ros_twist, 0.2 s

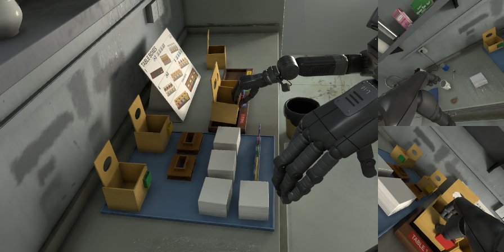R 366 -535 105, 42 -16 -89, 90 -4 44, 1, tips 16 39 124, 21 56 126, 4 53 124, -13 49 122, -27 52 110. L 431 290 474, 0 0 -100, -100 0 0, 96, tips 15 12 123, 21 -106 124, 4 -106 125, -13 -107 122, -28 -104 102. Base. Camera 613 611 793, -3 -83 -56, -99 10 -9

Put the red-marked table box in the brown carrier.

right_twist: {linear: {x: 0.005, y: -0.003, z: -0.035}, angular: {x: 0.03, y: -0.03, z: 0.04}}
right_gripper: {position: 0.000}
right_thumb: {thumb_x: 0.000, thumb_y: 0.000, thumb_z: 0.000}
right_index: {index_x: 0.000, index_y: 0.000, index_z: 0.000}
right_middle: {middle_x: 0.000, middle_y: 0.000, middle_z: 0.000}
right_ring: {ring_x: 0.000, ring_y: 0.000, ring_z: 0.000}
right_little: {little_x: 0.000, little_y: 0.000, little_z: 0.000}
left_twist: {linear: {x: 0.000, y: 0.000, z: 0.000}, angular: {x: 0.00, y: 0.00, z: 0.00}}
left_gripper: {position: 0.096}
left_thumb: {thumb_x: 0.000, thumb_y: 0.000, thumb_z: 0.000}
left_index: {index_x: 0.000, index_y: 0.000, index_z: 0.000}
left_middle: {middle_x: 0.000, middle_y: 0.000, middle_z: 0.000}
left_ring: {ring_x: 0.000, ring_y: 0.000, ring_z: 0.000}
left_little: {little_x: 0.000, little_y: 0.000, little_z: 0.000}
cmd_vel: {linear: {x: 0.000, y: 0.000}, angular: {z: 0.00}}
